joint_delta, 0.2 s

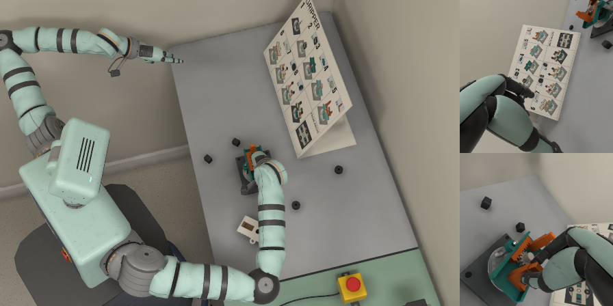R joints 61 55 -45 102 106 -74 4, 512 -117 106, 4 3 -100, 37 93 4, 1, tips 13 31 105, 13 51 105, 6 38 54. L joints 35 104 -23 126 92 -36 8, 478 301 223, 45 8 -89, -64 73 -26, 61, tips 13 11 103, 13 -89 104, 5 -37 63. Torso joints 246. Base. Camera 74 -784 1838, 21 40 -89, 81 -59 -7

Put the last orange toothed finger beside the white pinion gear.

R500500500500499500500502t500499500i500501500m500500500 L500500500500500500500499t500500500i500500500m500500500 B500500500
